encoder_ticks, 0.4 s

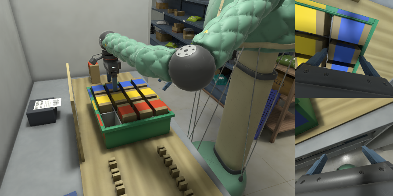R joints -31 11 -27 135 -22 -71 29, 382 -97 37, 57 0 -82, 0 -100 0, 110. L joints 62 37 -83 107 65 -87 82, 682 82 146, 0 0 -100, 22 -98 0, 101. Torso joints 864. Base. Camera 681 1011 597, -16 -85 -50, -98 17 2
1690,2174,1741,3583,1801,1243,2372,110,2748,2466,1103,3269,2787,1062,2986,101,864,0,0,2048

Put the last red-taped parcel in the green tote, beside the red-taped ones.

1690,2174,1742,3584,1802,1242,2372,110,2781,2389,1109,3228,2812,1027,3014,101,863,0,0,2048
